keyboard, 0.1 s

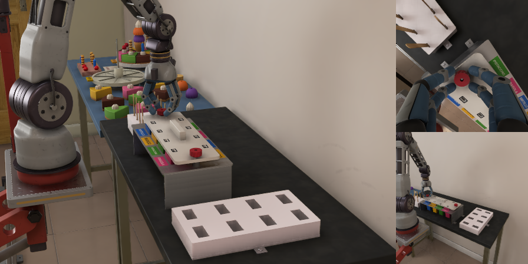R -115 557 1704, 0 100 0, 93 0 -36, 25, tips 19 -20 147, 18 21 147, -18 21 147, -18 -20 146. Camera 698, 0 35 94, 100 1 0

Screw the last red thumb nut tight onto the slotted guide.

> q11
